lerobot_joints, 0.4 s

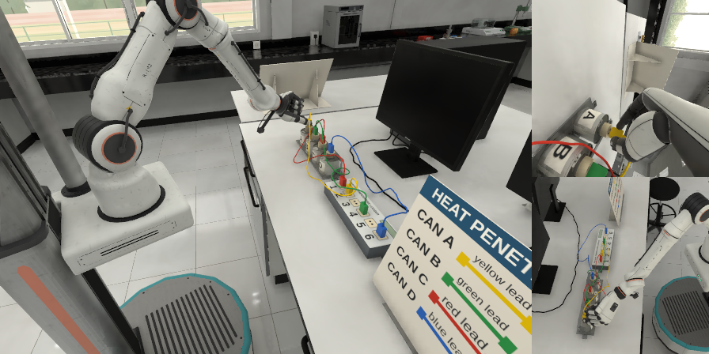R joints -16 37 105 4 -29 -64, 807 182 116, 78 -36 -51, 37 92 -8, 6, tips 22 49 176, 22 89 178, 9 64 89, -14 61 79, -31 59 72. Torso joints 533. Camera 74 -687 590, 42 71 -56, 85 -53 -4
{"j1.pos": -16.1, "j2.pos": 37.4, "j3.pos": 104.7, "j4.pos": 3.9, "j5.pos": -29.0, "j6.pos": -64.0, "grip.pos": 4, "thumb_x.pos": 21.6, "thumb_y.pos": 49.2, "thumb_z.pos": 175.8, "index_x.pos": 21.6, "index_y.pos": 88.9, "index_z.pos": 178.0, "middle_x.pos": 8.8, "middle_y.pos": 63.7, "middle_z.pos": 89.3, "ring_x.pos": -14.3, "ring_y.pos": 61.2, "ring_z.pos": 79.4, "little_x.pos": -31.4, "little_y.pos": 59.3, "little_z.pos": 72.2, "t1.pos": 533.4}

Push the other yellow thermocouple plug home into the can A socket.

{"j1.pos": -15.8, "j2.pos": 38.0, "j3.pos": 104.9, "j4.pos": 3.7, "j5.pos": -28.8, "j6.pos": -64.1, "grip.pos": 0, "thumb_x.pos": 24.6, "thumb_y.pos": 70.6, "thumb_z.pos": 168.8, "index_x.pos": 25.7, "index_y.pos": 63.3, "index_z.pos": 169.1, "middle_x.pos": 9.5, "middle_y.pos": 64.0, "middle_z.pos": 90.1, "ring_x.pos": -14.7, "ring_y.pos": 61.1, "ring_z.pos": 79.3, "little_x.pos": -30.8, "little_y.pos": 59.2, "little_z.pos": 72.1, "t1.pos": 532.9}
